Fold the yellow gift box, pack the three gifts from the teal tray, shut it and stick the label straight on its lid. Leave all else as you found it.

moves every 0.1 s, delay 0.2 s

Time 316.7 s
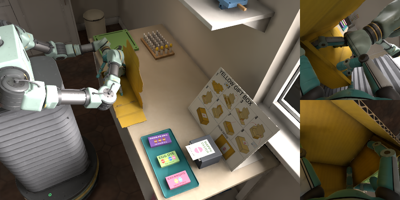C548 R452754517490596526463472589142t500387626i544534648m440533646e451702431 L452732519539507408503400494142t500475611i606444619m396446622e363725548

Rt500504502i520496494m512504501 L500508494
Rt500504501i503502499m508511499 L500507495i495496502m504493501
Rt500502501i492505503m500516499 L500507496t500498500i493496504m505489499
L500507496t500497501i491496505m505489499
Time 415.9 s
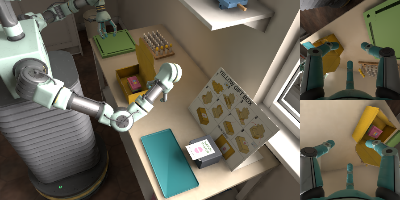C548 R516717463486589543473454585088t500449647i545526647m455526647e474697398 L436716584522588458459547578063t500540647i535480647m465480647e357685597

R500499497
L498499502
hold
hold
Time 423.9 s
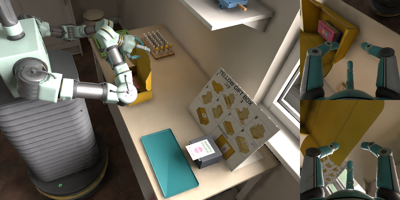C548 R497687503568560541552420531064t500460647i534520647m465520647e475692425 L455740536528583452407536507064t500540647i535480646m465480646e373713579

R499522498510500482500 L496509495
R492518496513500478500 L498507498
R488514495515500475500e485529468 L499505499
R486513494515500473500i500497499e485524468
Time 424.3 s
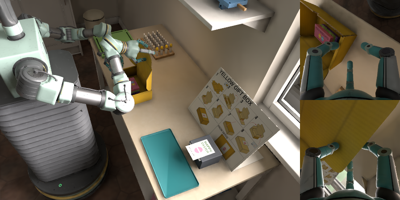C548 R501693504577544547537410523064t500460646i534521647m465520647e470705417 L453745534528583452407536507064t500540647i535480646m465480646e370716578

R487514495515500473500e486520472 L500502499500500501500
R488515496515499474500t500496501i499494499e486519476 L500501499i498502501
R489517497515499474500t500494501i498492499e486518481
R490519497515499474500t500493502i497491499m499495499e485518487 Li497503501
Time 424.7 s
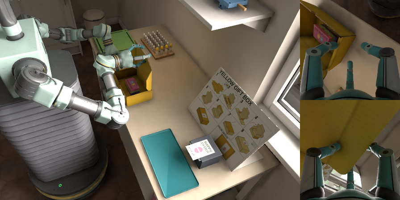C548 R497695502586506551505400503065t500464645i536526647m466523647e465713407 L452745534528583452407536506065t500540647i536478646m465480646e370716578

R491522497515500473500t500497501m501494499e485517494
R491523497514499474500t500501500i498490499m501493499
R490524497i498491500m500492500 Li496504500
R489522496503499496500i499492500m500492500
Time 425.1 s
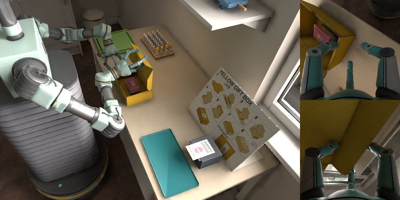C548 R493700501581468549473405484067t500458647i535522646m466524646e460719404 L452745534528583451407536506065t500540647i536479647m465480646e370716578

R490521495496499508500m500493500 Li495504500
R492519495492500516500i500497500
R496518495488500522500m502496500e499500493
R498516497486501525500i500498499m501497500e502498496 Li495504499
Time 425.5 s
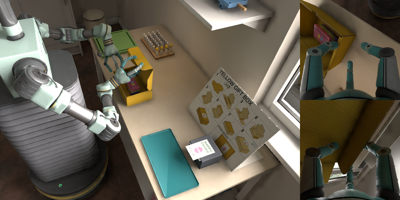C548 R489708500579464549469407482062t500460647i534517647m464518646e456723402 L453745534528583451407536506065t500540647i536479647m465480646e370716578

R502514498485501527500i500499499m501497500e505496501
R503514500485500528500i500500499m501496500e505496506
R504512501487500525500i500501500e506495508
R504509501490500520500i501503500m501492499e505495508 Li495504500
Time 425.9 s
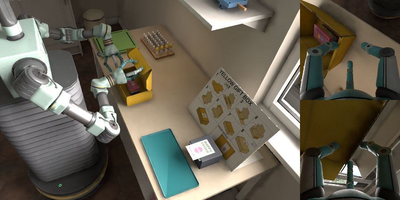C548 R489715499585499552498400500063t500460647i534516646m466523647e457722402 L452745534528582451407536506064t500540647i535480647m465480646e370716578

R503504500494500512500i501503501e504497506
R500499499498500505500i501503501m501492499
R494492497502500498500
R489485495505500493500i500501500 L499501499
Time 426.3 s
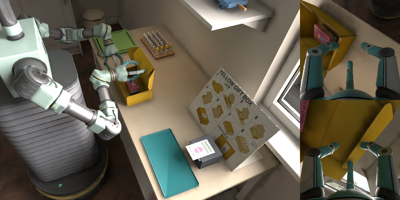C548 R489718499583522551519403512064t500460647i535519646m466520646e458722404 L453745534528582451407536506064t500540647i535480647m465480646e370716578

R485480493506500491500m500496500 L498495503
R484477492505500492500 L497487507
R485479493503500495500m500498500e498501500 L496476513500499500500
R486483493500500499500m500499500 L496469517496499501500i499501499
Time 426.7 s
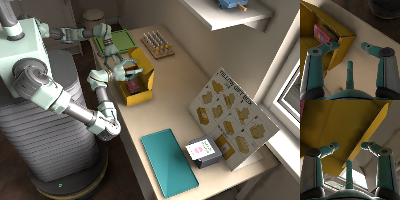C548 R485713498584513552511401507063t500460647i535520647m466516646e456724403 L452744535528583451407535506063t500540647i534481647m465480646e370715579

R489489491493499507500m500501500 L497469517489497501500i503498500e495487511
R492493488486497516500 L499474516482494502500i504497500e492494507
R495495487482496520500m499502500 L501478513478493503500e491499503
R496496488484495519500m499502500e498503520 L502483510480494503500
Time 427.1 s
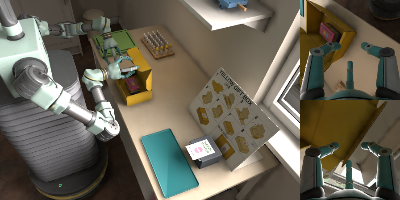C548 R481708495584517552513401511063t500460647i535520647m466517646e456724405 L451734540529579445406535501062t500540647i532482646m465480646e368710584

R498497489486496517500m499502500e497503522 L503487506483495502500
R499498490488496517500m499502500e498502523 L503491504485495501500
R499497491489496516500e500499526 L504490503485495501500
R499498491489496516500e506493523 L503491503486496502500
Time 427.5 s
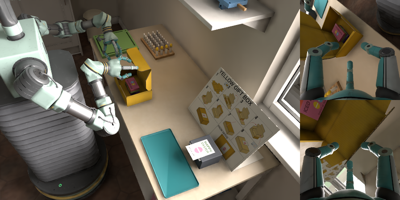C548 R480707491573546550534412532064t500460647i535520647m466520646e454725412 L452728544532564430406531485063t500540647i534480646m465480646e365710584

R501498488491496518500e520480505 L506490504484495502500
R505498479495495523500e533464474 L514488507479494502500
R510500466501494527500m499498501e529465444 L523487510475492503500
R515502451510494528500e504486428 L534487512475493503500
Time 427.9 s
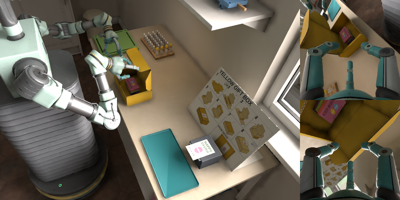C548 R480707487559567546549425545065t500460647i535520647m466521646e461719414 L454724546536549420407525474063t500540647i534480646m465480646e366712583

R519503443517494526500m500499500e479510430 L542488514477493503500
R519504444521495523500e466523444 L548490515479493502500
R518505450522495522500e465523460 L550493517481493502500
R519507460523494525500e471519475 L539496513487495502500
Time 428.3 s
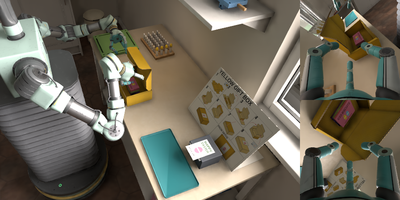C548 R486709470529576558569441542064t500460647i535520647m465520647e458718389 L467719551542523412409512460063t500540647i534480646m465480646e379713578

R521509469525493529500e479514488
R523512480527493531500e490510500 L505499501e511499494
R524513490527494532500e499505509 L499499500500499500500
R529513501524495530500e511499520
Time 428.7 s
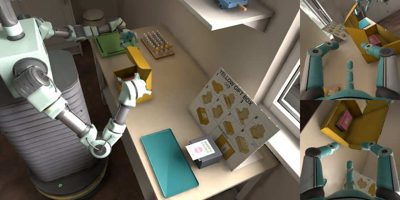C548 R493712457499560580584458533064t500460647i535520647m465520647e450724382 L480718556546510412411504454063t500540647i534480646m465480646e390710574

R536512510521495527500e522491530
R537510517517496521500
R535508520513497516500
R532505521510498512500
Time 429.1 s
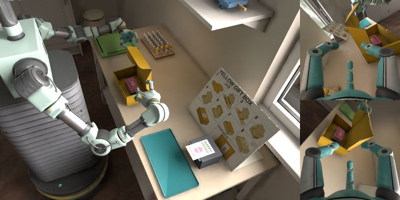C548 R504716459475529592594483531064t500460647i535520647m465520647e456722391 L480718556547510412412504453063t500540647i534480646m465480646e390710574

R530504521508498510500
R522502516506499508500
R512501508
hold
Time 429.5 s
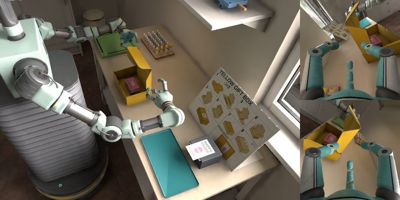C548 R516718467468512594594494533064t500460647i535520647m465520647e466712403 L480718556547510412412504453063t500540647i534480646m465480646e390711574

R499499499
hold
hold
hold
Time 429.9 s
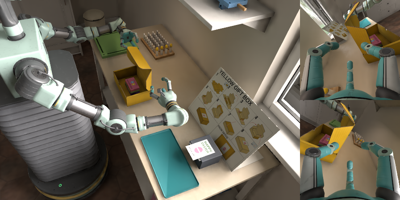C548 R518718468468510594594496533064t500460647i535520647m465520647e467711404 L480718556547510412412504453063t500540647i534480646m465480646e390711574

R499499509498500502500 L506499493499501502500
R498500518497499504500 L511499485499501505500e519498487
R494500523496498506500 L512500479499502508500e519499486
R490500522495497507500 L507500477499503509500
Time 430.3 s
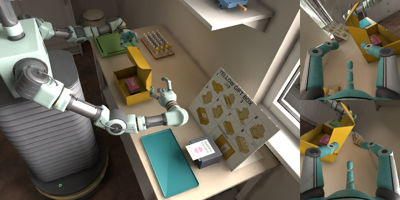C548 R518718470467511594594498533064t500460647i535520647m465520647e467710406 L481718555546510412411502454063t500540647i534480646m465480646e392710572

R485500520495497507500 L503500475499503508500
R482500519495496505500 L500499474500504506500
R483498520497493499500 L501497474504507501500
R485495521498490492500 L504495475507510496500
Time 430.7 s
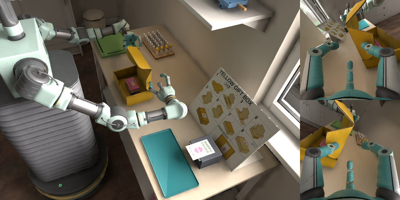C548 R514719478463514592593508536064t500460647i535520647m465520647e466712409 L485719546542513410410492457063t500539646i534480646m465480646e395711569

R488493522499488487500 L507493475510512491500t500501500
R489492521499486484500 L508492477512514489500
R490491520498485481500 L507491478514515487500
R491491519498485480500 L506491480515514487500
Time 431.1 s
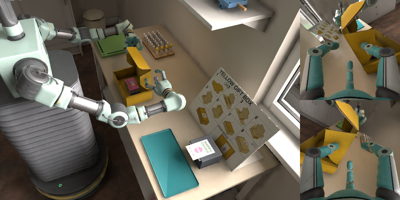C548 R509718486453520586588500548064t500460646i535520647m465520647e469707415 L486718538531520407405500468063t500539646i534480646m465480646e403707566

R492493514499487479500 L504493484515512486500
R492495508501490479500 L500495489514510484500
R487497501505493479500e493512503 L491498491511508481500
R481501496508496479500e484529495 L483501490509505479500
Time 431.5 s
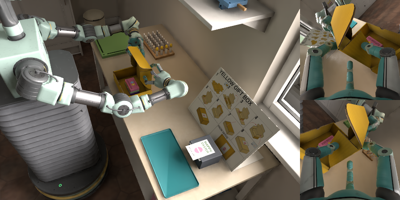C548 R506716491445534576575480563064t500460646i535520647m465520647e472701422 L489716532519534408403520487064t500541646i534480646m465480646e410701564

R476503492511498478500e476540490 L476504490507502477500i499501500m501501500
R473505490512499478500e471543488 L473505489507501476500t500496499i495504499m505503499
R474507489512498478500i500499500e471539492 L474507489507502476500t500494499i493506499m507504499
R476509491511497478500e472533497 L477508490507503476500i493506498
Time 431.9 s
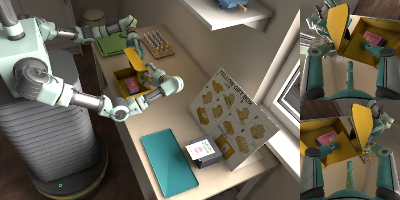C548 R500717490451540578562454563065t500459647i535521647m465520647e464714418 L483717528523540411411546497065t500541646i534479646m465480646e400712565

R479510492510497478500i500498500e473529501 L480510491507503477500t500494500i494506499m505503500
R480512493510497478500t500502500i500497500e473526503 L481512491508503477500
R480515493510496478500e472525506 L482515492508504477500i498504500m501500500
R482517493509496478500e472523508 L483516493509504478500t500497499i500503500m499499500
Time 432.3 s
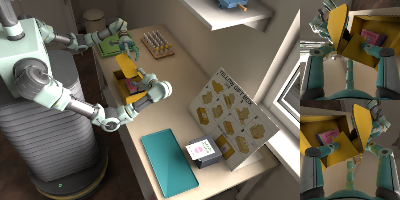C548 R492721486460541582544430556065t500459647i535522647m465520647e453726416 L475721524533541415429570506053t500538646i528481646m472484645e390723562

R486514493507496476500i500496500e475519509 L485514495512504478500t500498499i501502500m497499500
R490510492503498474500e480515503 L487509499516503479500t500499500i502502500m497499501
R495505489499499469500e483512498 L488504504522501479500
R497503486496501466500i499495500 L488502508526499478500t500499500i502502500
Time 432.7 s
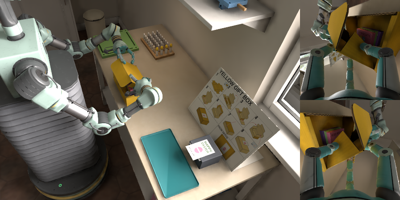C548 R486726484468542585518415549065t500460647i535522647m465520647e443734417 L469726522541542419452585520053t500537646i528481646m472484645e382731556

R496502485497503462500i499495499e473516504 L487502507528497474500m499499500
R494503487499504461500t500502500i500494499 L488503506527496472500m499499500
R496502489500503473500 L490502505519497481500t500499500
R501500491498501490500 L495499507508498494500t500501500i504498500m497498500
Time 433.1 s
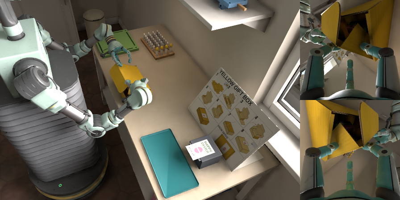C548 R486728479491553585481416550064t500460647i534521647m465520647e433740418 L465728525556553436476584549055t500538646i529482646m470483646e374738550

R509493493495501514500t500499500 L502492510493499514500t500503500i505497500m496498500
R515488495493501531500e551472461 L508487512483498527500
R517483492493501533500i501498500e553466461 L508482516482498529500
R515481487495501525500i501499500 L504480518487499522500
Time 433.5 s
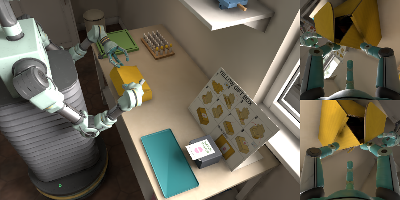C548 R487728476497556583477419554062t500461647i534518646m465520647e439737412 L464728528558556441476581553061t500539646i533481646m467481646e375734556

R513479480498501513500i501500501 L497477522493500511500
R511476476498501505500i501501501 L492478525497500505500
R503466483492500501500 L490487522499497504500
R493456495484501501500i499502500e538455476 L492498516501494507500
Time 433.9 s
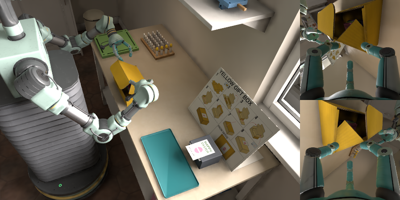C548 R493721471481558579502420559063t500460647i535517647m465520647e452727401 L465721535545558432455580539063t500540646i534480646m466480646e378722569

R483451507475501502500e548437482 L493508509501490512500
R478453512469502502500e552421491 L492514506501486517500
R477458515466502502500i500501500e551408503 L491520503501482523500
R478470522465503503500e542412522 L489531501502476532500e500489509
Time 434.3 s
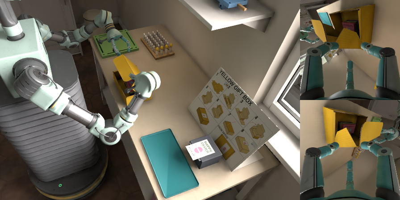C548 R490707470481574564503435576064t500460647i535519647m465520647e469706394 L462721541544563436443574535063t500540646i534480646m466480646e375719574

R480483532466503503500e533419543 L488538499503472536500e505488508
R481494544468503503500e523426560 L490532498502477529500
R481500554470503502500e513429574 L494519499502485517500
R480505563473502501500e501443589 L497507499
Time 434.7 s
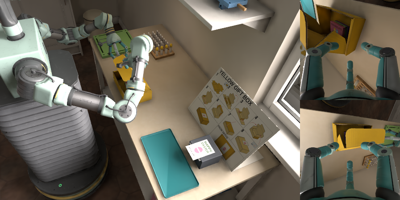C548 R482698478481594527507474596064t500460647i535520647m465520647e481675406 L458733542533580449412545513063t500540646i534480646m466480646e375715577

R481507564477502500500e489460593 L498501499500498503500e503501499
R486505543485501500500e487481566 Le503498500
R493501519e492494530
hold
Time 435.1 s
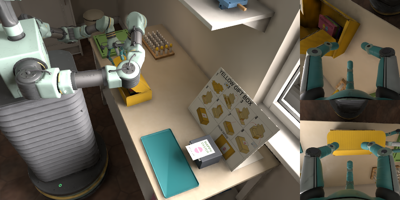C548 R475700499480598494510508599064t500460647i535520647m465520647e479657437 L457737542529583452406535505063t500540646i534480646m466480646e376715578

hold
hold
hold
hold
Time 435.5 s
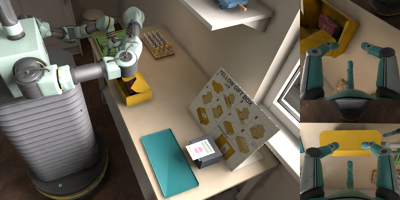C548 R474700501480598491510511599064t500460647i535520647m465520647e478657438 L457737541528583452406535505063t500540646i534480646m466480646e376714578

R499499500
R499499500
hold
hold
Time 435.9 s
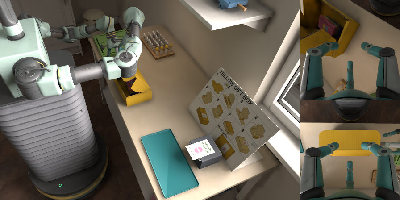C548 R474700502480598491510511599064t500460647i535520647m465520647e478657438 L457737542528583452406535505063t500540646i534480646m466480646e375714578

hold
R493509496502500496500 L501505492
R488518493503499492500 L503512487
R489518493503499493500 L503516485
R494511495 L502514490
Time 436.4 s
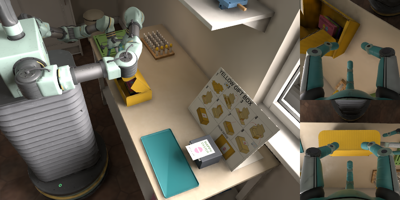C548 R473702502483598493510509599064t500460647i535520647m465520647e479660436 L457738541528583452406535505063t500540646i534480646m466480646e376716576

R498509498501500499500 L500512494
R499513499 L500511497i500500501
R498515499501500498500 L500508498
R497516497502500496500 L500504498
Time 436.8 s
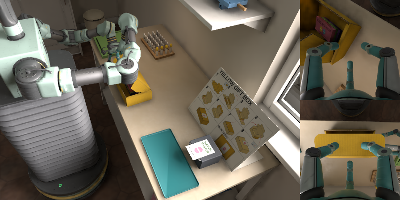C548 R471708500488599495510506599064t500460647i535520647m465520647e479665435 L458744537528583452406535505063t500540646i534480646m466480646e376719574

R492516495505500488500e500521491 Li499501501
R487516493508500481500e500522488
R484516492509500477500e499523489
R485516492509500477500 Li498501501
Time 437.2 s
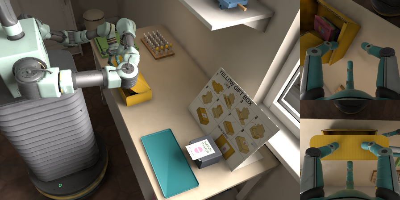C548 R470714500497600499510501599064t500460647i535520647m465520647e479671431 L458745538529582451407536505065t500540646i536479646m466480646e376719573

R487517494509500478500
R490518495509500478500i499500500 Li497501501
R493517496509500478500
R495517497509500478500e494523501 Li497502501
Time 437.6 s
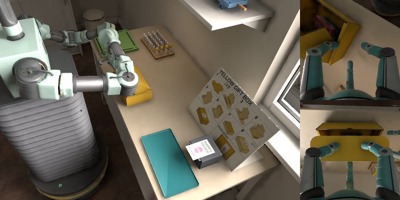C548 R465720498526596512508486599064t500460647i535520647m465520647e479678429 L458745538529582451407536505064t500540646i536479646m466480646e376719573

R497516498508500480500e493525502
R499516499507500484500
R503515500504500489500i499500500 Li496502500
R506515501502500494500
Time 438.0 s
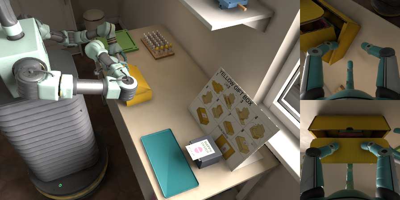C548 R464726497550583523503472596064t500460647i535520647m465520647e477686429 L458744538529582451407536505064t500540646i536480647m466480646e376719573

R505517501501500496500m501500500
R502518499501501497500
R498515498500501500500m502500500
R496510497498500504500i499501500 L499502498i496502500
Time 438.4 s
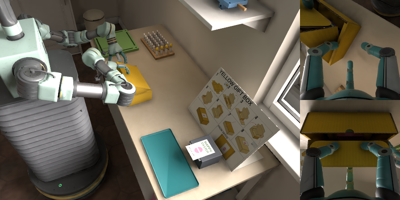C548 R466732498557578526500469595065t500460647i535519647m464520646e474694427 L459744537529582451407536505064t500540646i535480647m466480646e376719573

R495504497495500512500 L499494499
R495501496492500520500m505498501 L498483501e504492506
R495498497491500524500i498502499m505497500 L495472507
R494498497491500524500m505497500e504490498 L491467513i501499499
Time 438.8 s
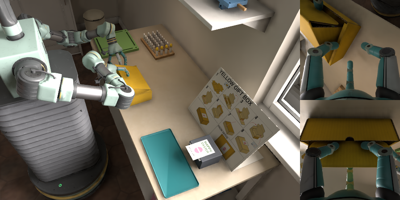C548 R464736497551583523502472596066t500460647i535519647m463522646e475693427 L458744538529582451407535505062t500540646i533481647m466480646e376718574

R494498497491500523500m505497500e502494500 L489470514i502499499
R494500497491500522500i501500501m505496500 L490477512i503499500
R496500498491500522500i501499501m506496499 L494486507
R497502498491500522500
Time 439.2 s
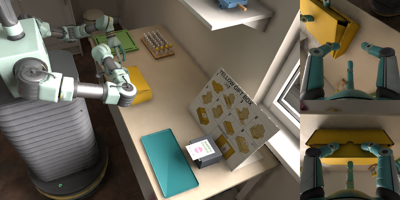C548 R462736496525596511509486599065t500460647i533521646m464521647e476689427 L455733542529583452406535505062t500540646i533481646m466480646e374711581

R498503498491500522500
R498504498492500522500 L499499499
R499503499494500517500
R499502500496500511500m501499500e497504506
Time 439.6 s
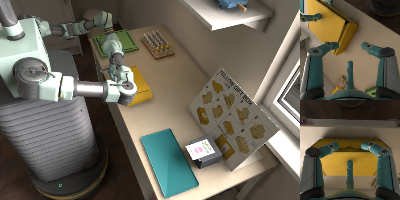C548 R460737495498600499510502599062t500460647i534520647m468519646e476687428 L454731543528583452406535505063t500540646i534481647m466480646e374710582

R499500499498500505500m500499500
R499496498m499501500
R499485498m498501500
R499474498m498502501
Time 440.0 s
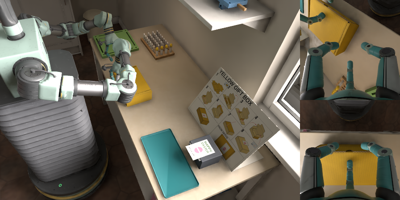C548 R460738495484599493510508599061t500460647i534520647m468518646e476688430 L454731544528583452406535505063t500540646i534481647m466480646e374710582

R499476498500500500500m498502501
hold
Rm499501500
hold
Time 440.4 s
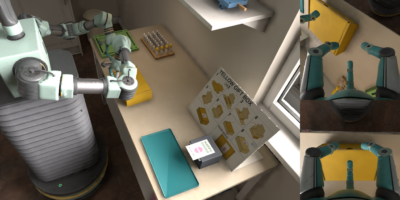C548 R460731495484599493510508599063t500460647i534520647m466520647e478681430 L454731544528583452406535505063t500540646i534481647m466480646e374710581

hold
hold
hold
R500498498 L499498498
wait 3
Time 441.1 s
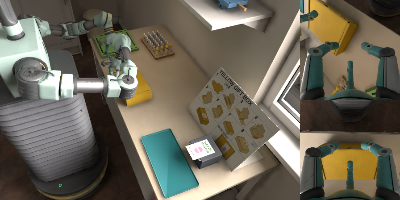C548 R460731495484599493510508599064t500460647i534520647m466520647e478681430 L454731543528583452406535505063t500540646i534481647m466480646e374710581

B500499500
B500491500
B501477500
B501462500
B501451499
